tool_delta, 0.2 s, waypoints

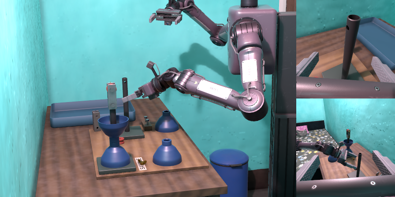R 63 217 2169, -28 18 -94, -96 -8 27, 110. L -87 496 1892, -83 42 36, 39 0 92, 110. Base. Camera 683, -1 26 97, 100 3 0

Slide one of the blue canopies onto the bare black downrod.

R500499501500500500500 L500499499 B500498506
